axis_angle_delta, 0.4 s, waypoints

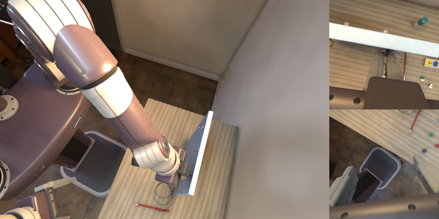R 307 -119 349, 15 38 -91, 72 -68 -16, 94. L 536 70 297, 44 6 -89, 13 -99 -1, 9. Camera 476 -18 882, -13 40 -91, 90 43 6

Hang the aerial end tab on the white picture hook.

right position: 0.0 0.0 0.0
left position: -0.2 -0.1 0.3; rotation: -0.13 0.99 -0.02 11.9; gripper: 0.0
